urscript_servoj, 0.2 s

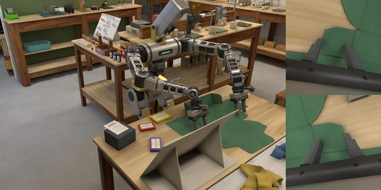R joints 83 27 -93 67 74 -64 46, 631 -155 20, 37 6 -93, -2 -100 -7, 52. L joints 91 26 -109 65 86 -55 43, 635 169 19, 37 -7 -93, -1 -100 7, 52. Torso joints 374. Base. Camera 1436 -1091 842, -74 50 -46, 57 82 -1
servoj([1.4489, 0.4649, -1.6151, 1.1654, 1.2860, -1.1116, 0.8027]) # right
rq_move(135) # right
servoj([1.5939, 0.4591, -1.8941, 1.1422, 1.5061, -0.9586, 0.7584]) # left
rq_move(135) # left
set_torso([0.374])
set_base([0.000, 0.000, 0.0000])

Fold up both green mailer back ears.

servoj([1.4615, 0.4711, -1.5906, 1.1739, 1.3138, -1.1211, 0.7915]) # right
rq_move(138) # right
servoj([1.6084, 0.4725, -1.8684, 1.1596, 1.5300, -0.9692, 0.7487]) # left
rq_move(138) # left
set_base([0.000, 0.000, -0.0001])
